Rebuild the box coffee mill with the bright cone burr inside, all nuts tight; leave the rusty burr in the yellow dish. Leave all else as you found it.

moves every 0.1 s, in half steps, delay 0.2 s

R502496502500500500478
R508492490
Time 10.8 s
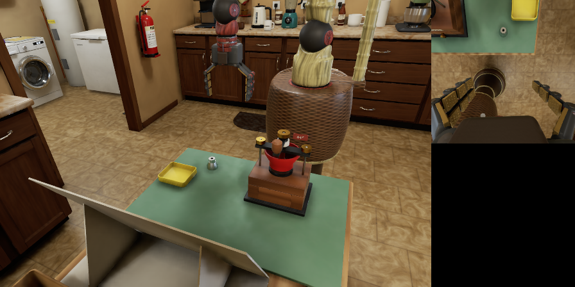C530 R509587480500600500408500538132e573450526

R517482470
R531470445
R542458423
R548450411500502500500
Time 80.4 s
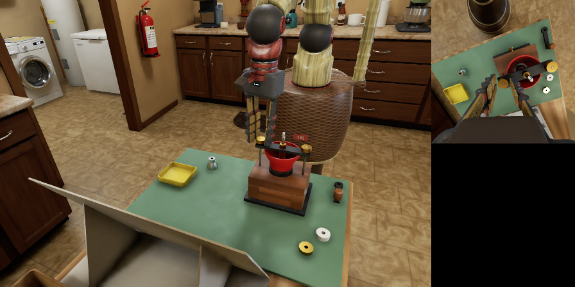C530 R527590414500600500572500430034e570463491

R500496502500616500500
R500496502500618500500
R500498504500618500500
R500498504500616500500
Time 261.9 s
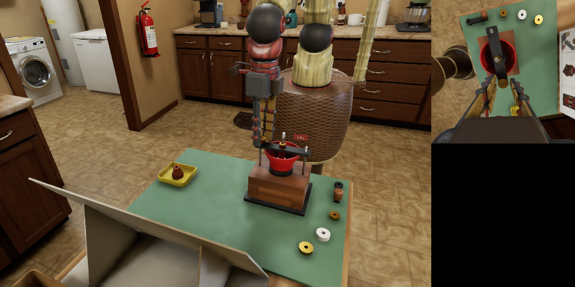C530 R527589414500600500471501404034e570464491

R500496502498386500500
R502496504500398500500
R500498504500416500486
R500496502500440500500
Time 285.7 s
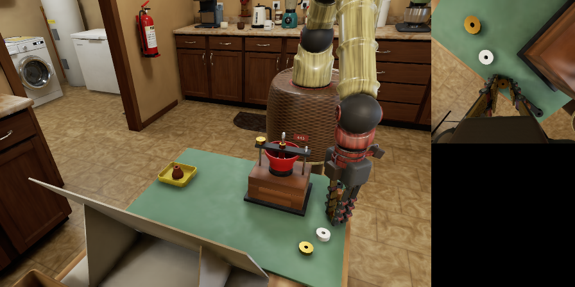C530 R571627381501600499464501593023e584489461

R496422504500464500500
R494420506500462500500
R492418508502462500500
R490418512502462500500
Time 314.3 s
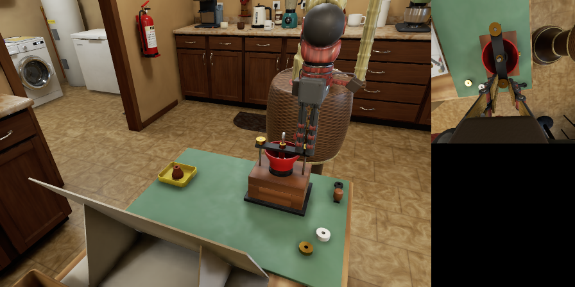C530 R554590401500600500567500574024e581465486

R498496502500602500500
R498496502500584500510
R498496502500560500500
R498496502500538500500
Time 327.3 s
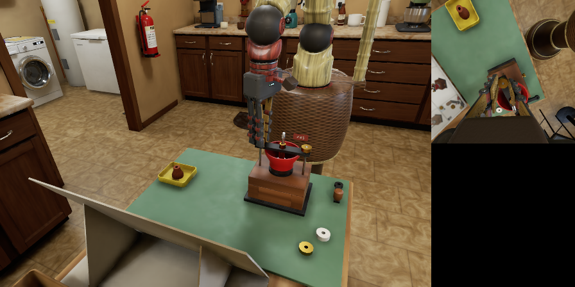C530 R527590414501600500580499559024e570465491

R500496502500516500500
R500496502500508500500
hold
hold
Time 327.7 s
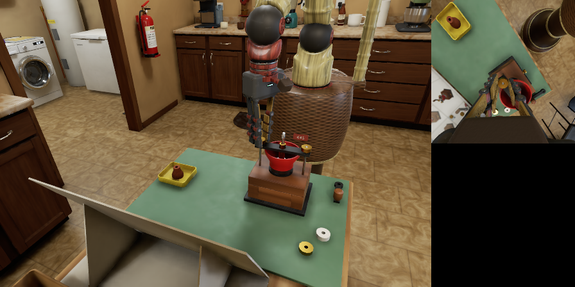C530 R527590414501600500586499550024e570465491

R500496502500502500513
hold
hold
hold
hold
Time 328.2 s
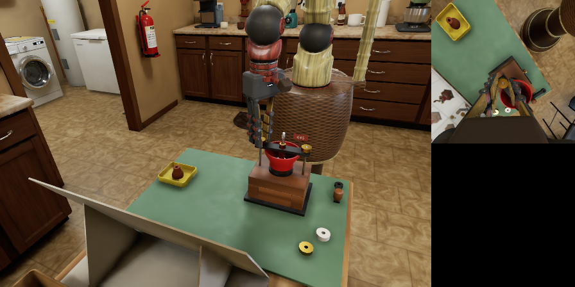C530 R527590414501600500587499550026e570465491

hold
hold
hold
R500488502500500500507
R500470502
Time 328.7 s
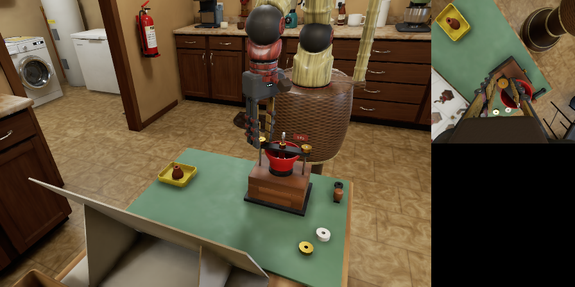C530 R527590414501600500587499549037e570465491

R500450500500494500500
R504438498500484500500
R512434486500472500500
R525432465500464500500
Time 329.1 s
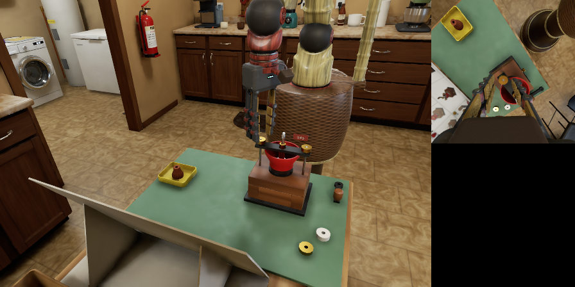C530 R528582413501600500585499553044e571462494

R539446445500460500500
R549470431500460500500
R552498425500460500500
R552520425500460498500
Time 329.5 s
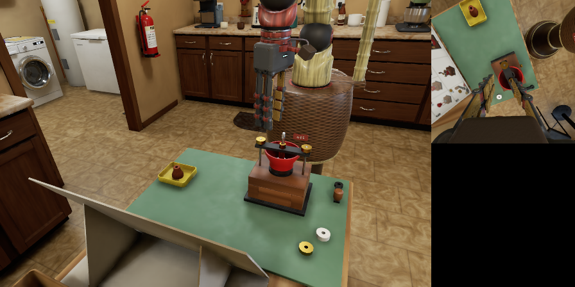C530 R535571403500600500567500574044e575462491

R548534429498460498500
R547544435498460498500
R545552439498458500500
R541558443498458500500
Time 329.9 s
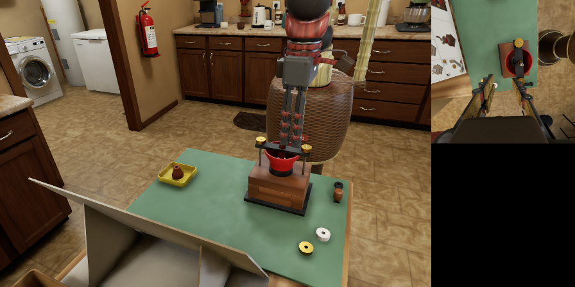C530 R545578387501600501543499590044e577469479

R537566447498460500500
R533570451498460498500
R529576457498460498500
R525580463498460500500
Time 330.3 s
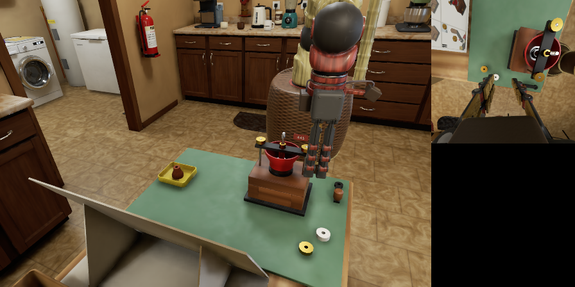C530 R553591375500600501514499599044e578479467

R521584472498460500500
R518586478498460500500
R512582486498464500500
R506570492498468500500
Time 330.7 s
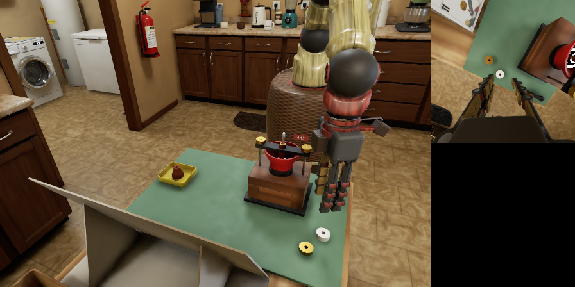C530 R558609368500600501485499599044e579490458

R502550498498476498500
R500532502498484498500
R498516504498492500500
hold
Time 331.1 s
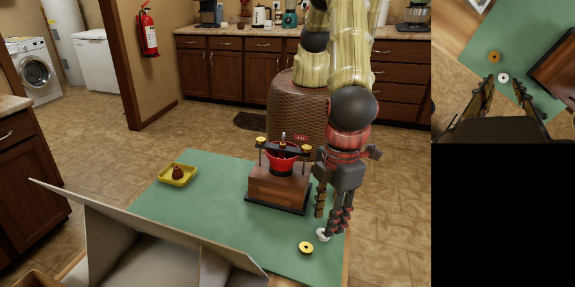C530 R559621366501600501468499595044e579497454

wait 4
R498496504
hold
hold
hold
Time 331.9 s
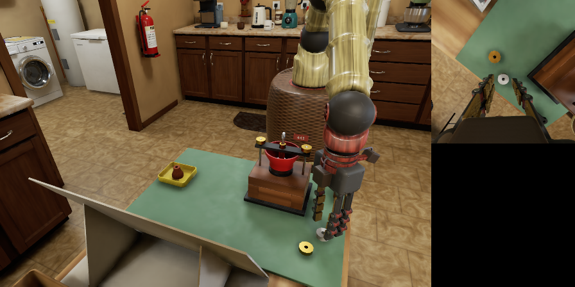C530 R559622367500600500467500594044e579497454

R498516504
R498534504500500500479
R500538504
R500524502498500500500
R500510504
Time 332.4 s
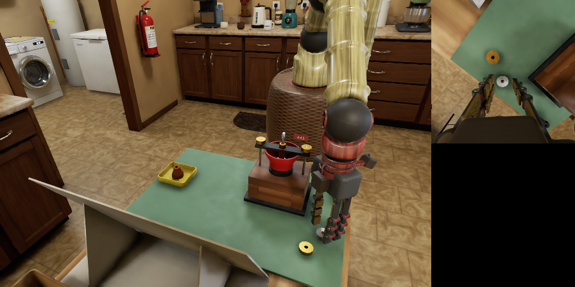C530 R559628367500600501467499594044e578501452

hold
R498496504
hold
hold
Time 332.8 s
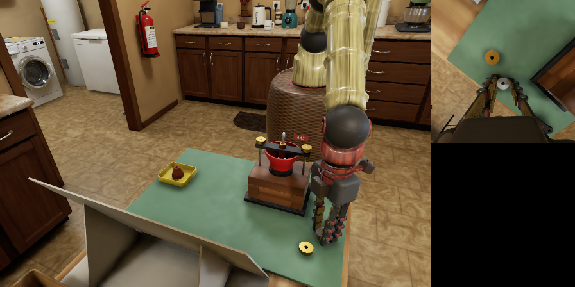C530 R559630367500600500467500594030e578501452

hold
R498474502500496500490
R498450502500490500500
R498416506500482500500
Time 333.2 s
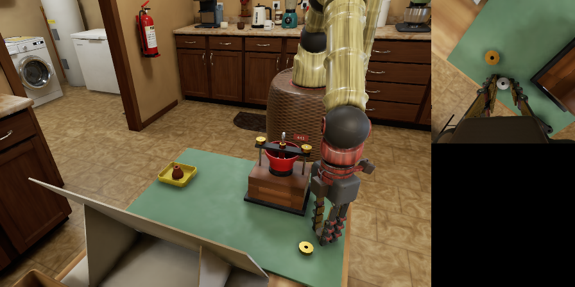C530 R559629367500600500466500594030e578501453

R496398512500474500500
R492386518500470500500
R489388526500468498500
R485392534502468498500
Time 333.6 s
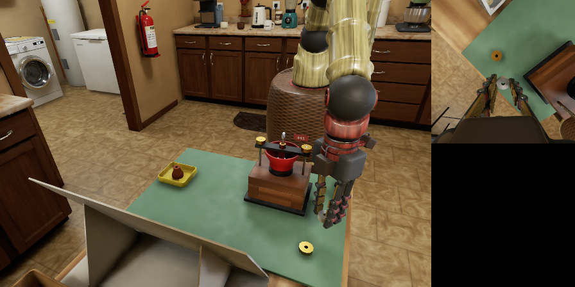C530 R558610369500600499451501587030e579489459

R479394542502468500500
R473400557502470500500
R469408567502470500500
R466422579502468500500
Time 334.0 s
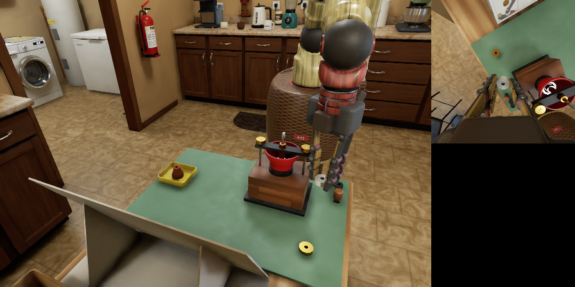C530 R554589377500600499432501574030e579476470

R462436587502468500500
R458454593502468500500
R458470593502470500500
R464490583502476500500
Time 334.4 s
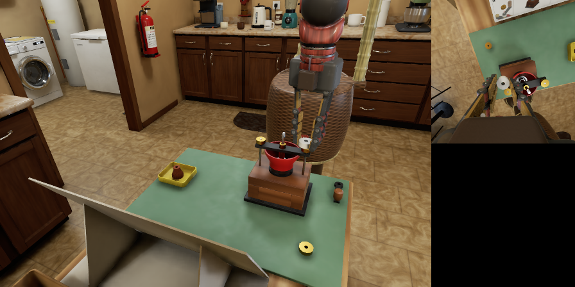C530 R547576394501600499418501557030e578464485

R471506567502480500500
R481516542502486500500
R490518518
R498512506
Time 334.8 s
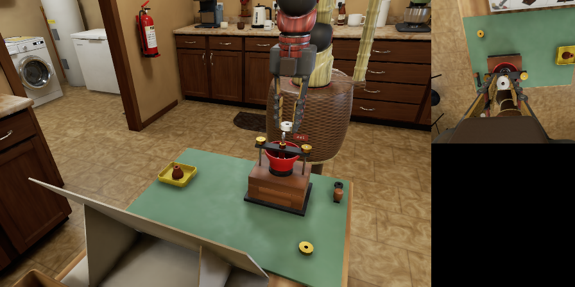C530 R541576407501600500410501544030e577460494

R500502504
hold
hold
hold
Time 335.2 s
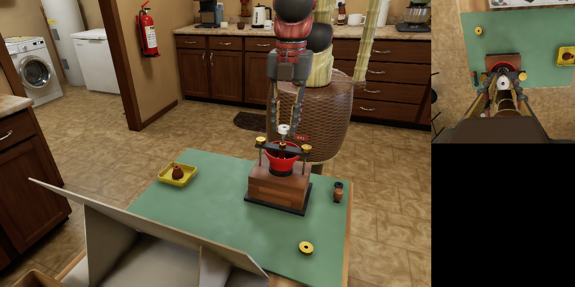C530 R541578408501600500410501543030e577460493

hold
R498500502500498500500
R500504502
R500508502
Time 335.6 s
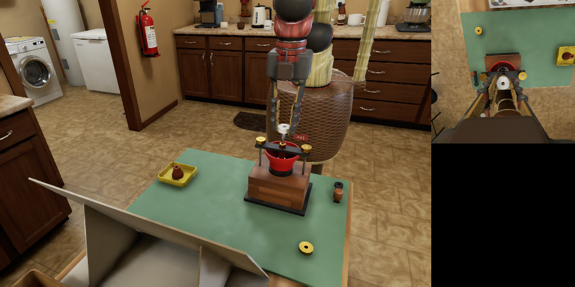C530 R541578408501600500410501543030e577461493

R500508502
R498508504
R498508504
R500508504
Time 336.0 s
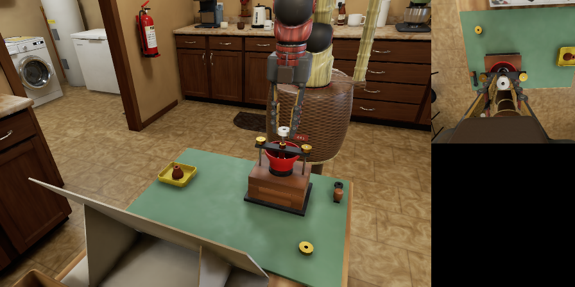C530 R541581408501600500409500542030e577461492

R500508502
R500508502
R500508502
R500508502
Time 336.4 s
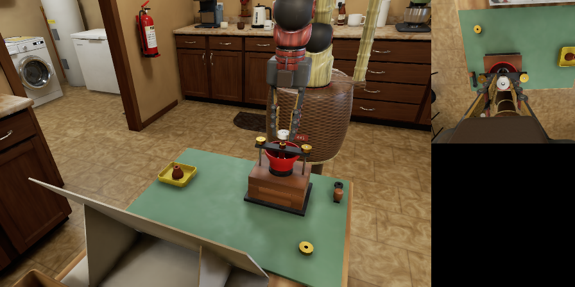C530 R541583408501600500409500542030e576462491

R498508504
R498508504
R498508504
R500508502
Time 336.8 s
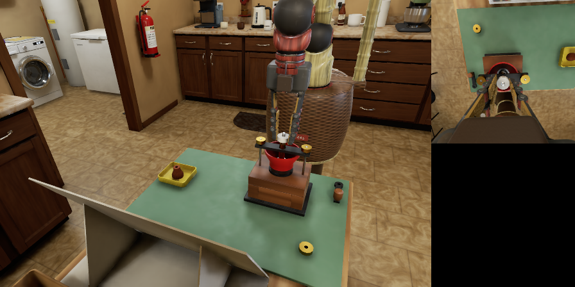C530 R541585408501600500409500542030e576463491

R500508502
R500506502
hold
hold
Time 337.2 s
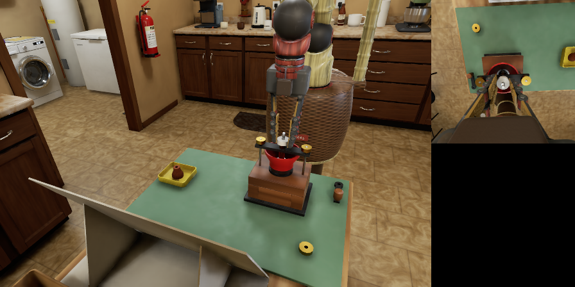C530 R541587408501600500409500542030e576464490

hold
R500498504498500500514
hold
R498498504500500500500
hold
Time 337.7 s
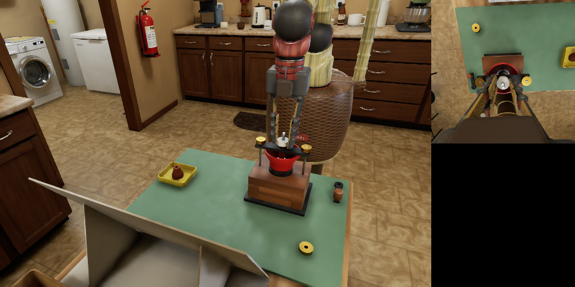C530 R541588408501600500409501542030e576463490

hold
R500496502
hold
hold
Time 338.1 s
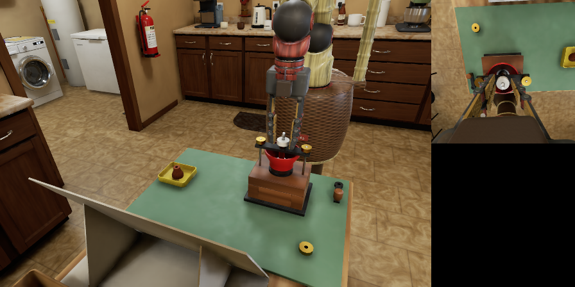C530 R541588408501600500409500542044e576464490

R500484502
R500462502
R502444502500500500487
R506438504
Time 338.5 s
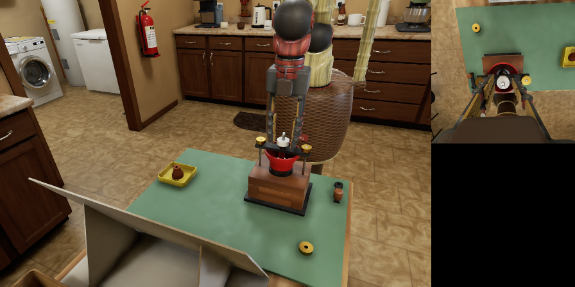C530 R541585408501600500409500542044e576463491

R526450501
R556468497
R586496494500500500500
R602522492
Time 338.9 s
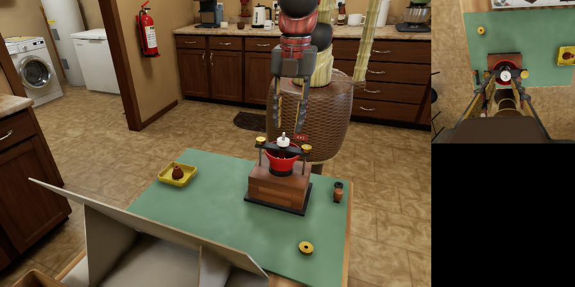C530 R547575407501600500409501542031e580459495

R604546494500502500500
R596562494
R582578496
R570588497
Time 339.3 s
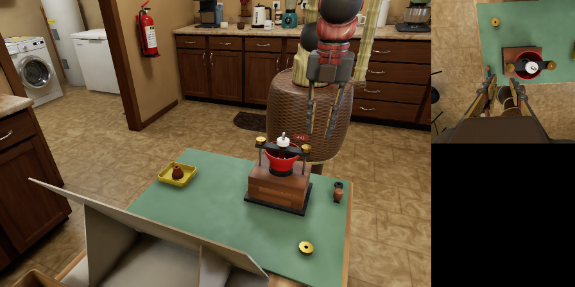C530 R567584405500600500410499543031e588460493

R556596499
R542602501
R528598503498502498500
R516584504
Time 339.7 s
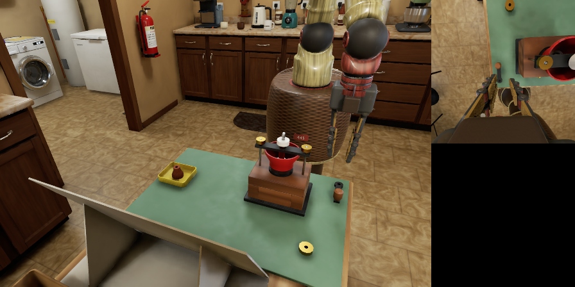C530 R580603404500600501410499543031e591467484

R506562504
R500540502
R498522504
R498506502
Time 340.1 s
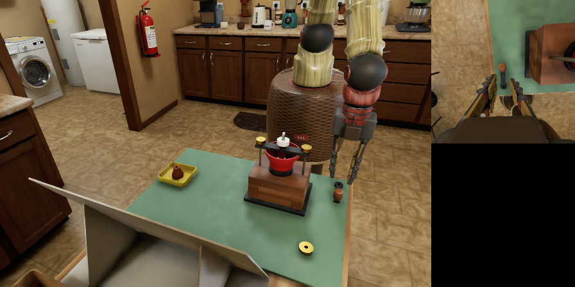C530 R582618404500600500410500544031e591473477

hold
hold
R500514502
R500532502500498500500
R498544502
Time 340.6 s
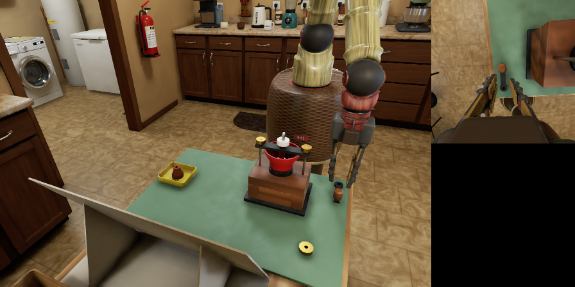C530 R582620404500600500410500544031e591475476

R498542500498498500478
R498532504
R500520506500498500500
R500506502
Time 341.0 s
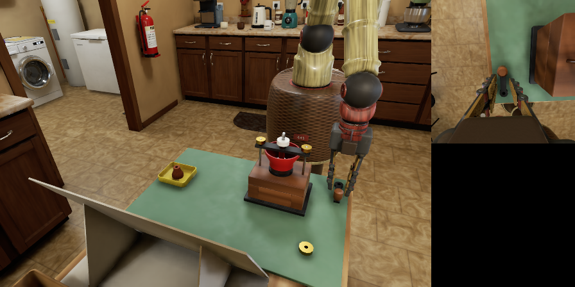C530 R582629404500600500410500543031e590480471

hold
hold
hold
hold
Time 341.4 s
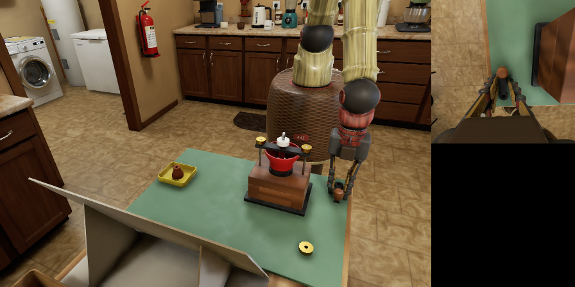C530 R582630404500600500409500542016e590481471

hold
hold
R498476502
R498452502500498500500
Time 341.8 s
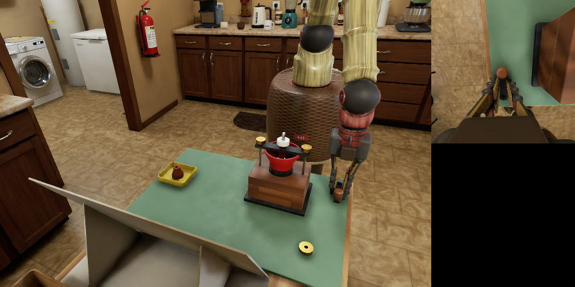C530 R582630404500600500409500542015e590481471

R494418502498496500500
R490398502500494500500
R482386500500494498500
R474386499502494500500
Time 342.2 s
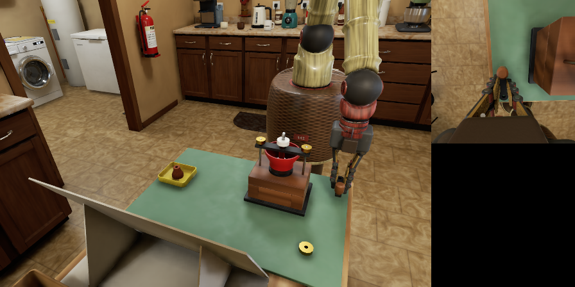C530 R582620404500600499409500541015e591473478

R464390497502494500500
R454394495500492500500
R440400493500494500500
R430408493500494500500
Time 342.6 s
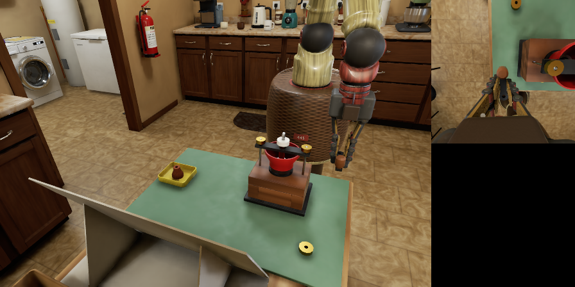C530 R576597404501600500407501537015e589464487

R418420492500494500500
R408434492500492502500
R400452490500494502500
R400468490500494502500
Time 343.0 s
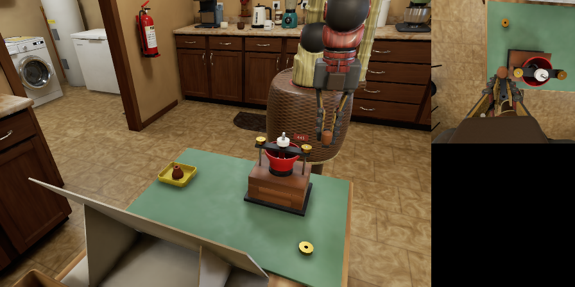C530 R561580402501600499405502532015e584461491

R414492494
R432504495500496502500
R460514499
R482516500
